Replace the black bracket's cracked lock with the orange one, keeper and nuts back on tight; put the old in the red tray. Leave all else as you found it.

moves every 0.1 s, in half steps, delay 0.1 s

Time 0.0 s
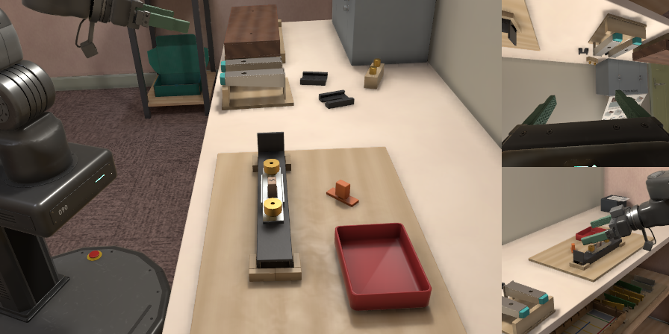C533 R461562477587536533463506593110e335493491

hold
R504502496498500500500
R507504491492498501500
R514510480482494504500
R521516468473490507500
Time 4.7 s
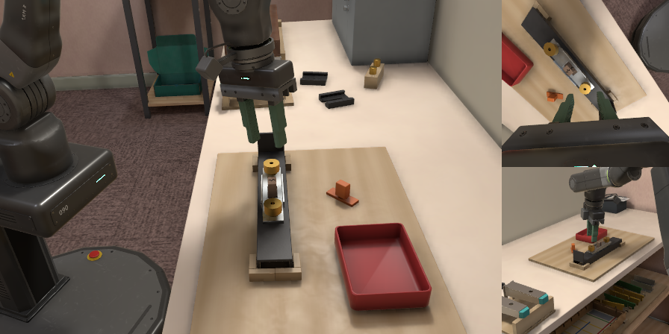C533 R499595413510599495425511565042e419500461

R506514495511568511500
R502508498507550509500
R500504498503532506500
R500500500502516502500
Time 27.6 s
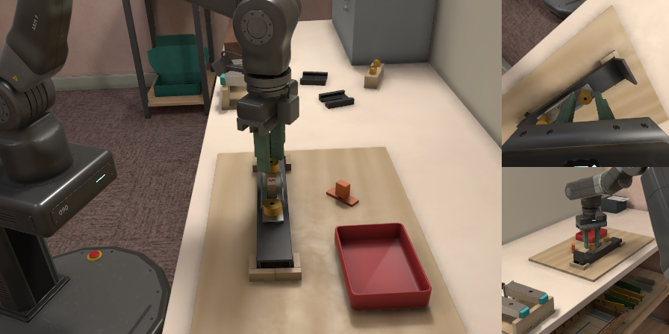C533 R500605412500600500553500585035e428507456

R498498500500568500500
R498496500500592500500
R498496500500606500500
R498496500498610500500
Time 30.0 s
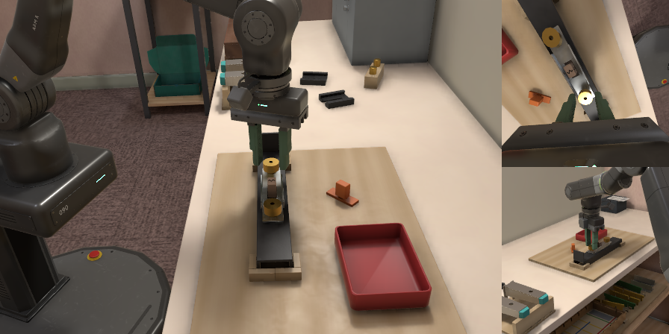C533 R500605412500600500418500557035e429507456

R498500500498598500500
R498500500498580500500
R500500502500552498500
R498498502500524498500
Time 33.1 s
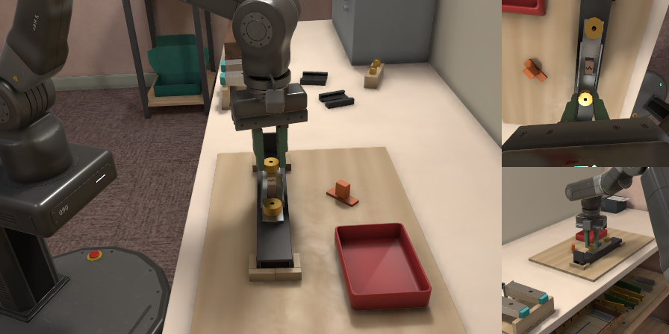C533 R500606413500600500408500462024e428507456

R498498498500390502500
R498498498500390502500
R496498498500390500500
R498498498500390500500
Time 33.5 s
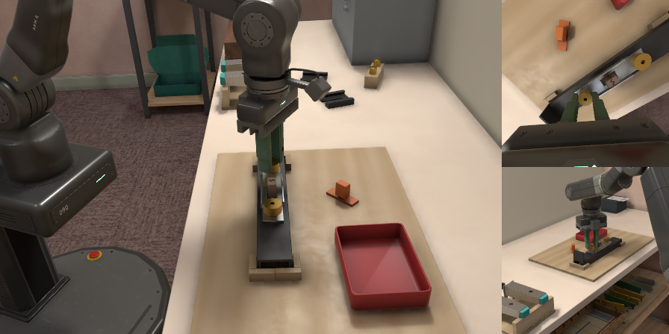C533 R500605412500600500457500410024e429507456

R498498498498390502500
R498498498498390502500
R498498498500390500500
R498498498498390500500
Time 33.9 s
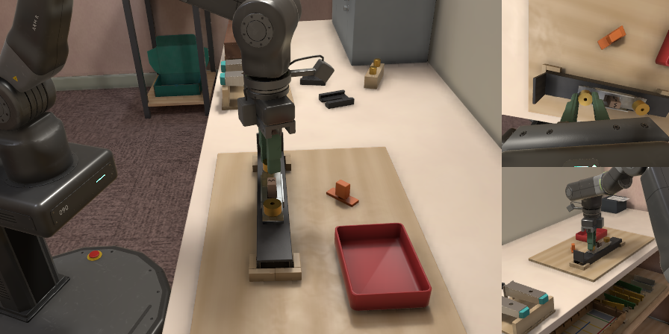C533 R500605412500600501547500412024e428507456

R498498498498390500500
R498498498500390500500
R498498498498390500500
R500496498498392500500
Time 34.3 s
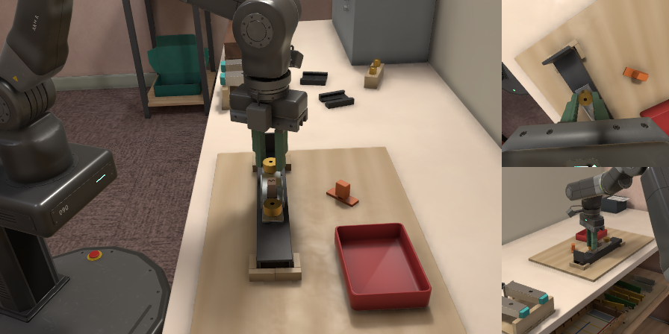C533 R500605412500600500597500476024e429507456

R500496500500392500500
R500494500500390500500
R500494500500390500500
R500492500500400500500
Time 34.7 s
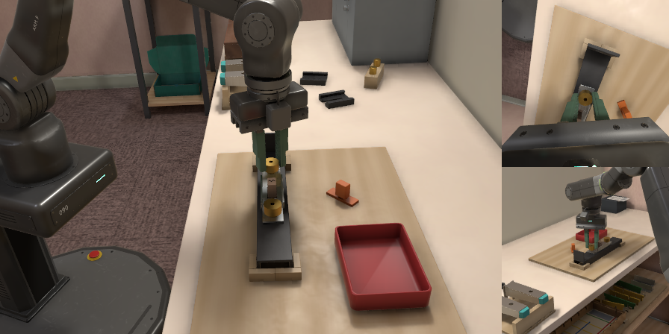C533 R500605412499600500583500556024e429508456

R498492500500420500500
R498492500500448500500
R498492500500476500500
hold
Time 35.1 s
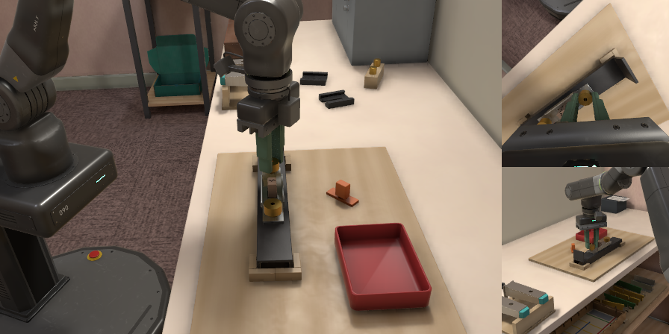C533 R500605412499600500554500584024e429507456

hold
R498494500498500498511
hold
R498494500
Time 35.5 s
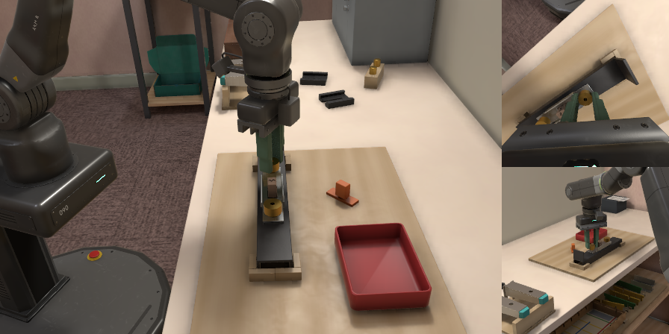C533 R500605412500600500553500585024e429507456

hold
hold
hold
hold
hold
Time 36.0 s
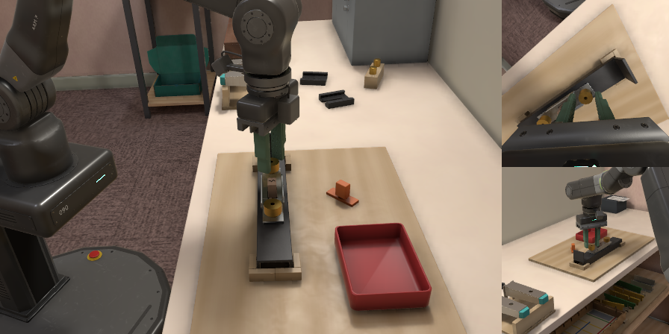C533 R500604412500600500553500585035e428507456

R498500502500504502500
R498500502500528500500
R498498500500554500500
R498496500500580500500
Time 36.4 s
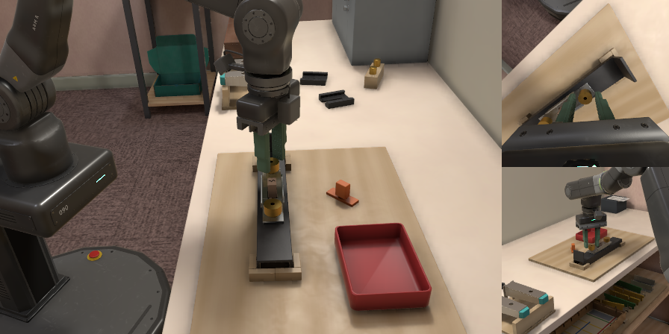C533 R500605412500600500560500580035e428507456

R498498500500600500500
R498498500500608500500
R498498500500610500500
R498498502498610500500
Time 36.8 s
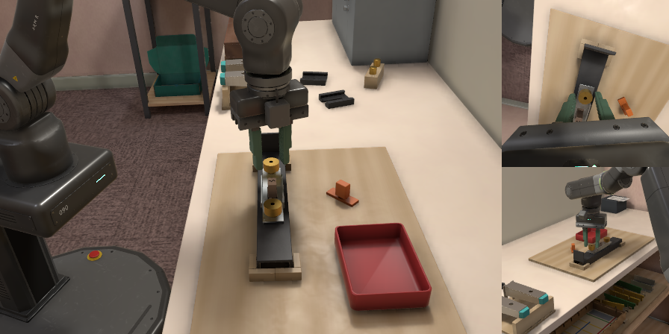C533 R500604412500600500598500522035e428507456

R498498502498610500500
R498498500500610500500
R498500500500610498500
R498500500500610500500
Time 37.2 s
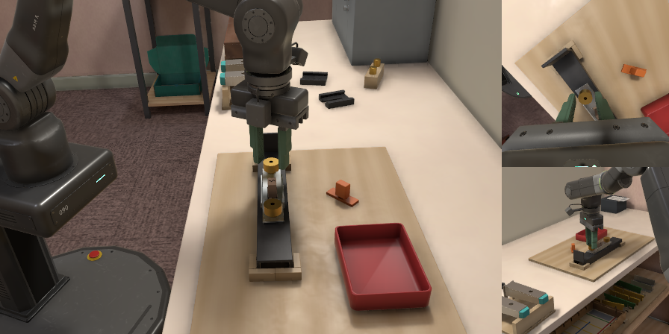C533 R500604412499600500581500442035e428507456

R498498502500608500500
R498500500498608500500
R498500500498610500500
R498500500500610500500
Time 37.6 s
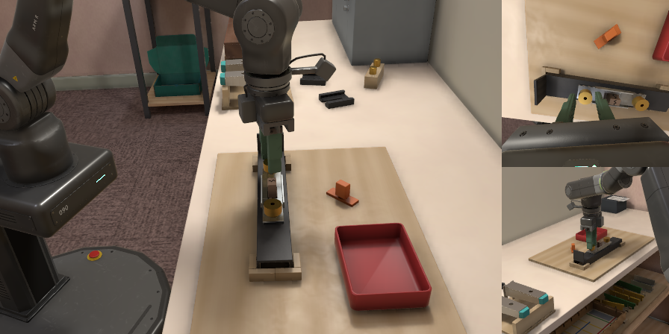C533 R500604412500600500512500401035e428507456

R498498500500610498500
R498498500500610498500
R498498502500610500500
R498500502500610500500
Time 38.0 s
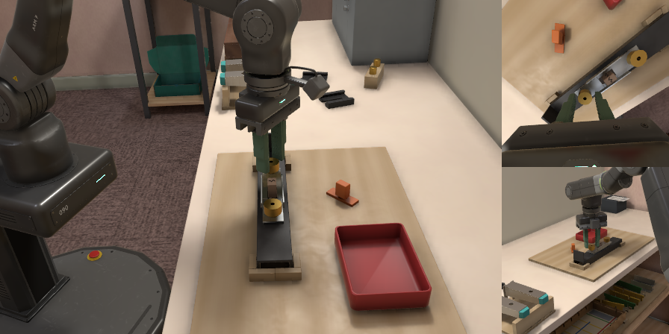C533 R500604412500600500434500425035e428507456

R498500502500610500500
R498500500500608500500
R498500500500608500500
R498500500498610498500
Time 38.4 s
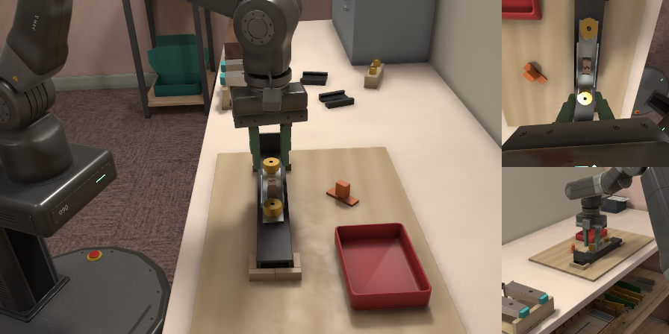C533 R500605412499600500400499498035e429507456

R498500500498610498500
R498500502500610500500
R498502500500606500500
R498502500500590500500
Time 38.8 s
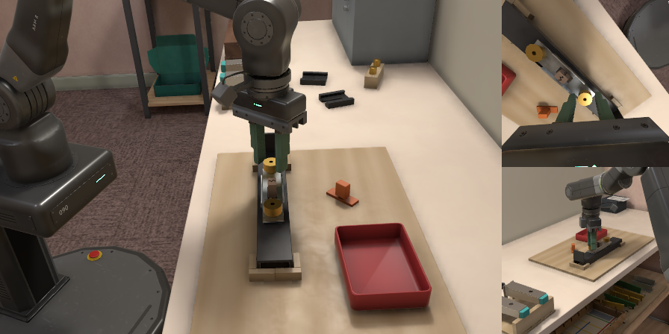C533 R500605412499600500432500573035e429507456

R498500500500568498500
R500498500500538498500
R498498502500512500500
hold
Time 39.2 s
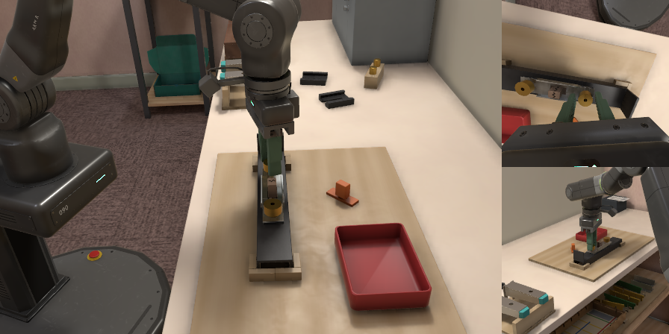C533 R500605412500600500477500597035e429507456

hold
R498498500500500500485
hold
hold
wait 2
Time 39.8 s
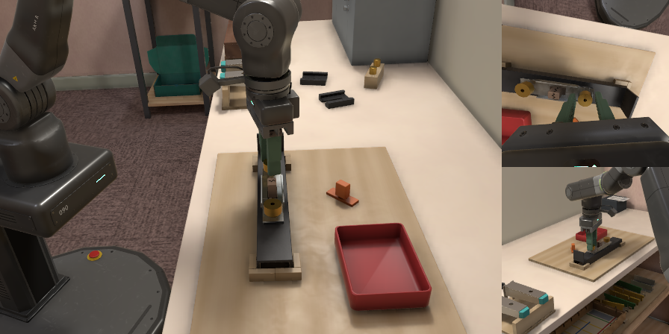C533 R500606412500600500478500597029e429507456

hold
R500500500500496500500
R500500500500480500494
R500500500500458500500
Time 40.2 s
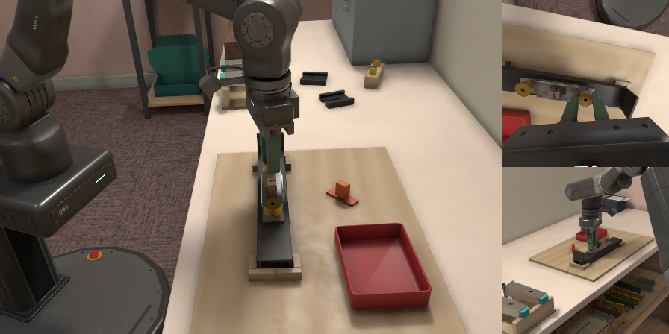C533 R500606412499600500475500597024e429507456

R500498500500428500500
R500498500500404500500
R500498500500392500500
R500498500500390500500
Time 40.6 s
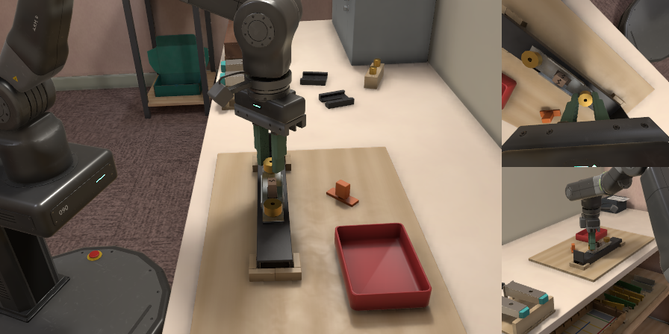C533 R500605412499600500418500558024e429508456

R500498500500390500500
R500498500500390500500
R498496500500390500500
R498496500500390500500
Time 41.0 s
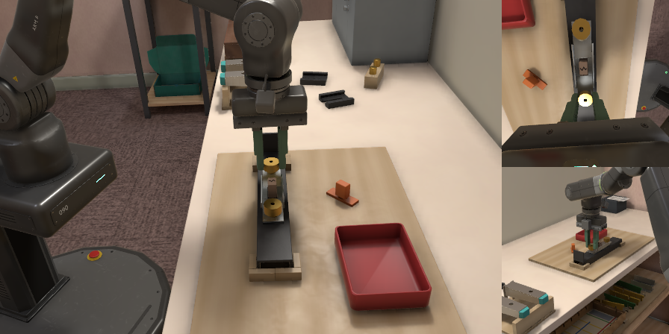C533 R500605412500600500403500478024e429507456

R498494500500392500500
R498494500500396502500
R498494500500416502500
R498492500500444500500
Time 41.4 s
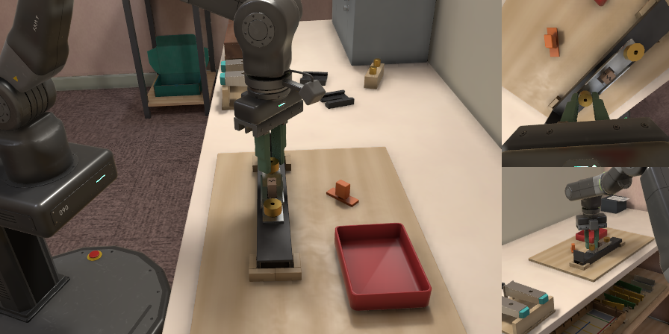C533 R500605412500600500439499421024e429507456

R498492500500472500500
hold
hold
R498494500500500500500
R498494500500494500500
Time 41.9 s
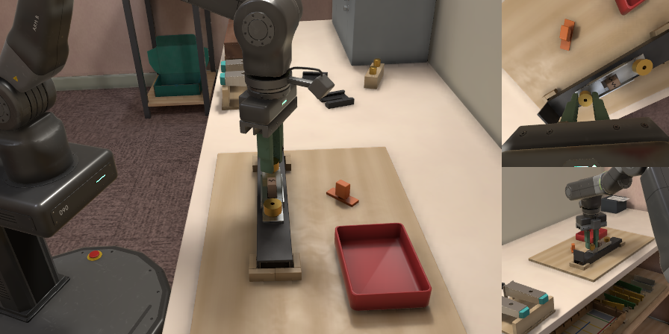C533 R501605412500600500454500411024e429507456

R498494500500470500500
R498494500500442500500
R498494500500416500500
R498494500498398500500
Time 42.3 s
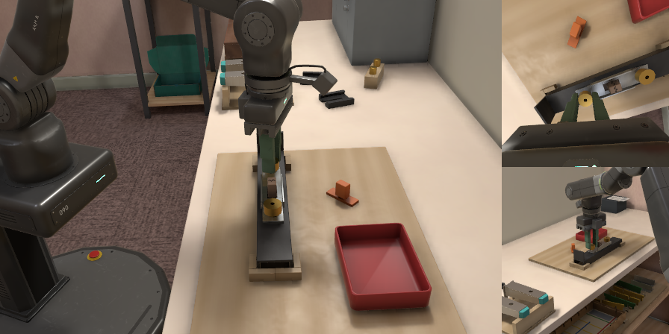C533 R501605412500600500476500403024e429507456

R498496500498392500500
R498494500498390500500
R498494500498390500500
R498494500498390500500
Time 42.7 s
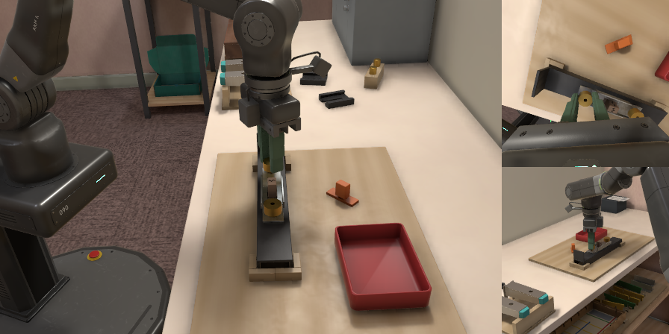C533 R501605412500600500562500421024e428507456

R498494500498390500500
R498494498498390500500
R498494498498390500500
R498494498498390500500
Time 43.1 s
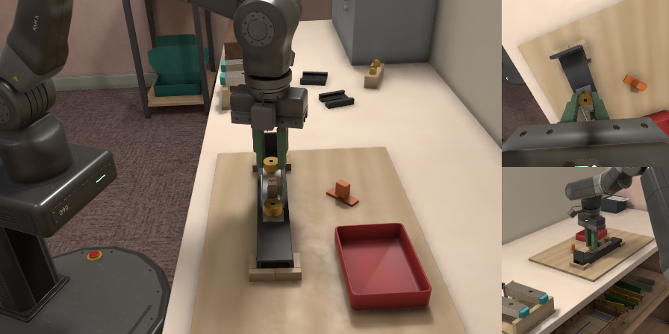C533 R500605412500600501600500493024e429507456

R498494498498390500500
R498492498498394500500
R498492498498408500500
R498494498498426500500
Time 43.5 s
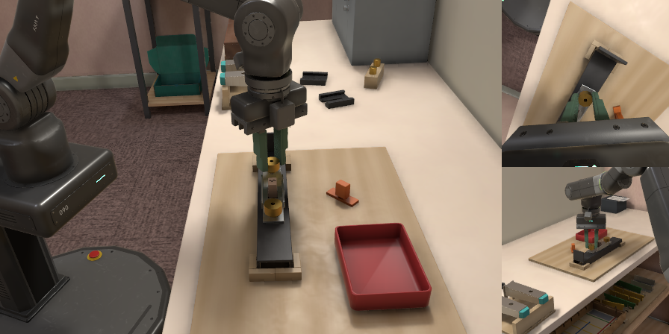C533 R500605412499600501579500561024e429507456

R498494500498458498500
R498494500498486498500
hold
hold
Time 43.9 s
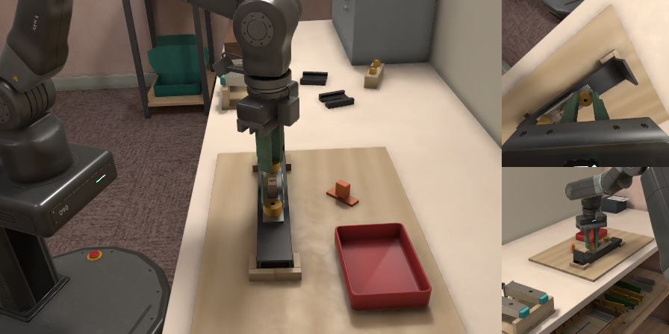C533 R500605412500600500553500585024e428507456

R498494500498500500511
hold
hold
hold
hold
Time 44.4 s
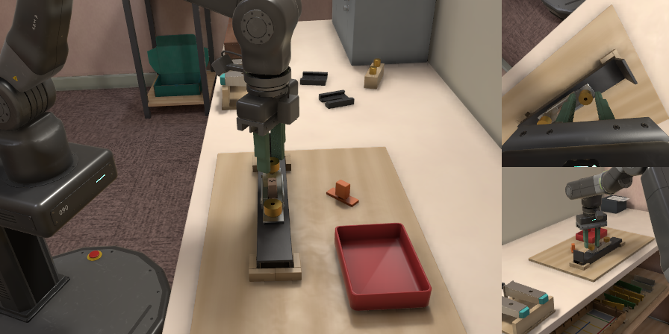C533 R500604412500600500553500585035e428507456

hold
R498500500500508500500
R498498500500520500500
R498498500500546500500
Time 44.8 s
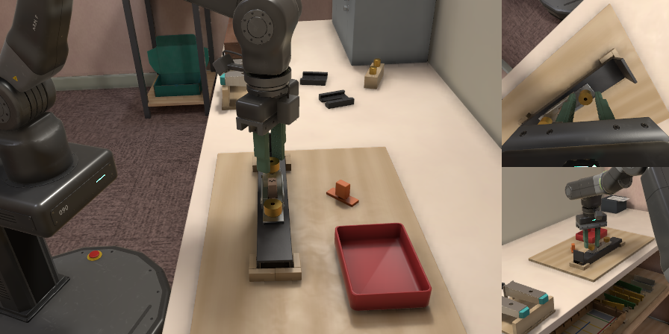C533 R500604412500600500557500582035e428507456

R498498500500578500500
R498498500500600500500
R498498500500608500500
R498498502500608500500
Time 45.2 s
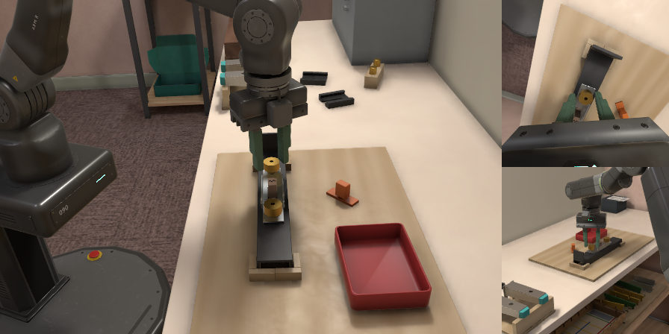C533 R500604412500600500597500524035e428507456

R498498502498606500500
R498498500498606500500
R498498500500608500500
R498500500500608498500
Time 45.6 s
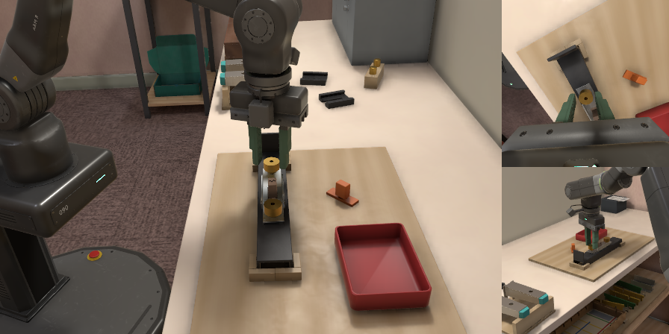C533 R500604412499600500589500455035e428507456

R498500500500608498500
R498498502500608500500
R500500500500608500500
R500500500500608500500
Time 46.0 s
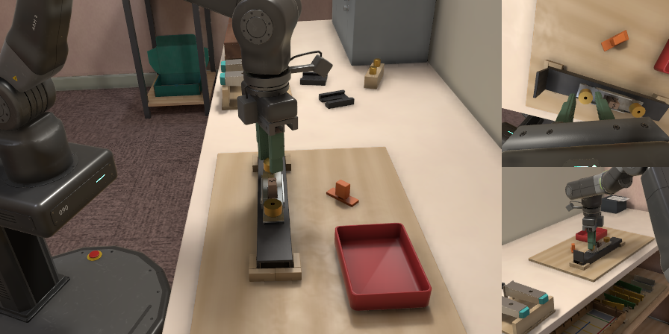C533 R500604412500600500527500404035e428507456

R498500500500608500500
R498500502500606500500
R498502502500606500500
R498502500500608500500
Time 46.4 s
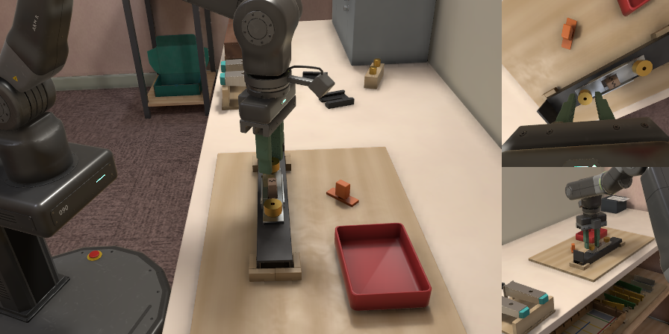C533 R500605412500600500448500414035e429507456

R498500500498608500500
R498500500498590500500
R498500502500560498500
R498500500500532498500
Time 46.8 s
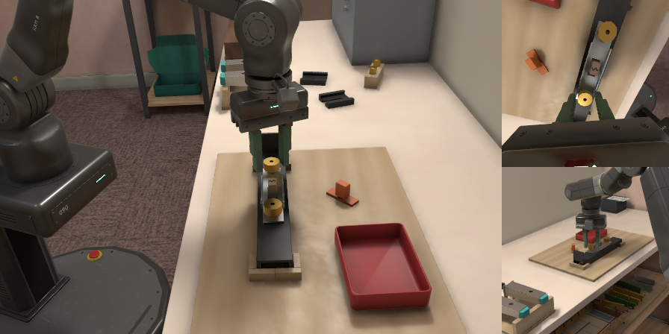C533 R500605412499600500405499470035e429508456

hold
hold
hold
R498498500500500500485
hold
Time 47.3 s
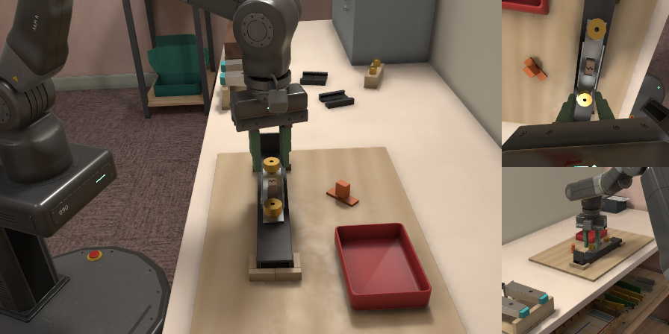C533 R500606412500600500402500478035e429507456

hold
hold
R498500500500488500500
R498500500500470500494
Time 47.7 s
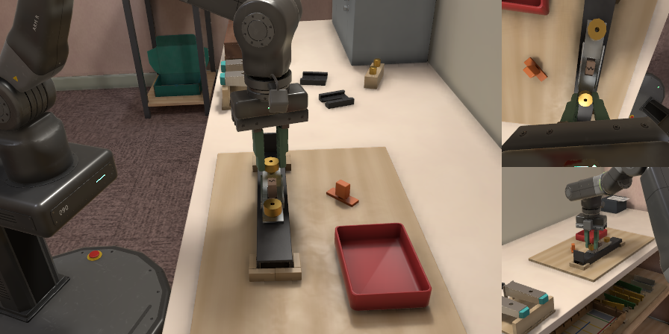C533 R500605412500600500403500477024e429507456

R498500502500444500500
R498500500500414500500
R498500500502396500500
R500498500500392500500
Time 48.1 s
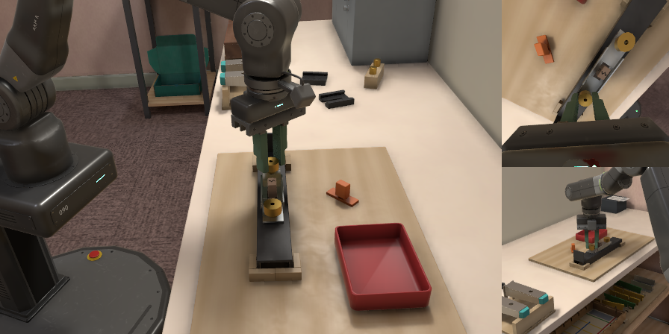C533 R500605412500600500426500432024e429507456

R500498500500390500500
R498498502500390500500
R498496500500392500500
R498496500500390500500
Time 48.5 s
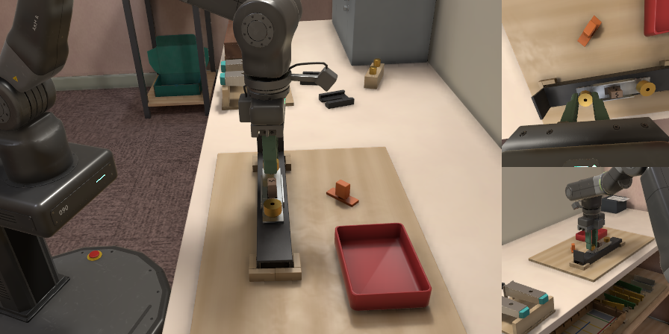C533 R500605412500600500511500401024e429507456

R498496500500390500500
R500496500500390500500
R500496500500404500500
R498496500500430500500
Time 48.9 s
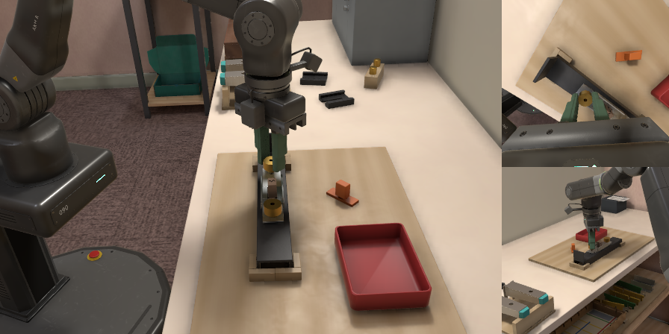C533 R500605412500600500574500433024e429507456

R498496500500460500500
R498496500500484500500
hold
hold
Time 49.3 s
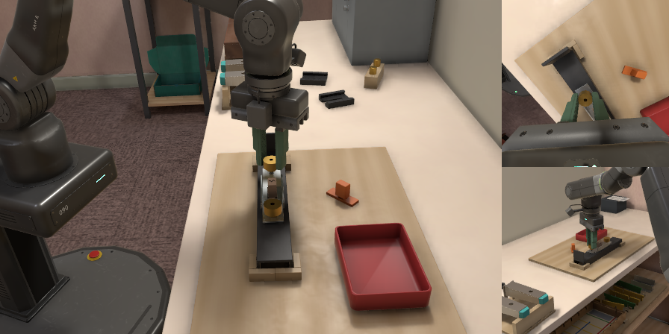C533 R500605412499600500589501454024e429507456

R498496500
R498492500
R498488500
R500484500
R508486503498506500500
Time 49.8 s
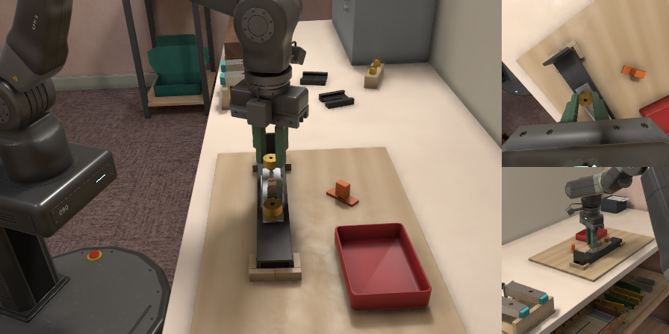C533 R500603412500600500589501454024e428507456

R517492506500516500500
R525500509500540500500
R529504509500564498500
R529506511500576498500
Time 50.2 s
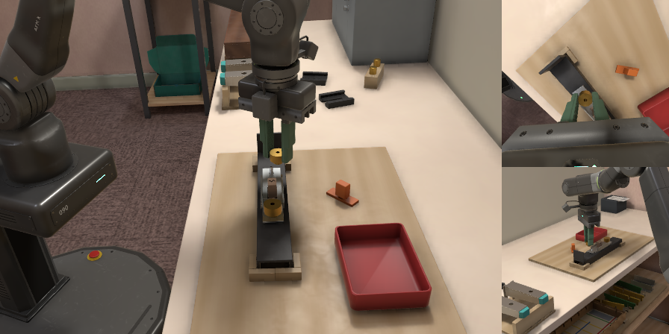C533 R505602413499600500576500435024e431509457

R529506511500580500500
R529508509500580500500
R527512509500582500500
R521514508500582498500
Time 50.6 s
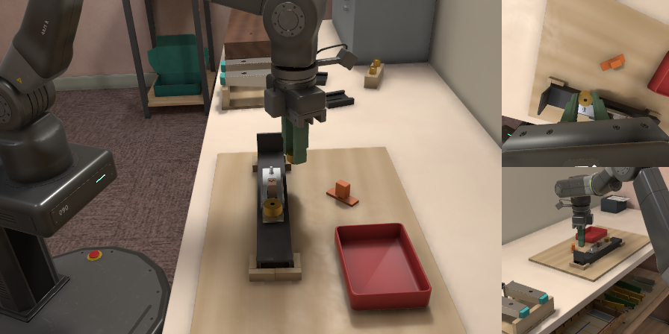C533 R511604415500600500533500406024e435512457

R515518506500582498500
R513522505500582500500
R513526505500582500500
R510526503500580500500
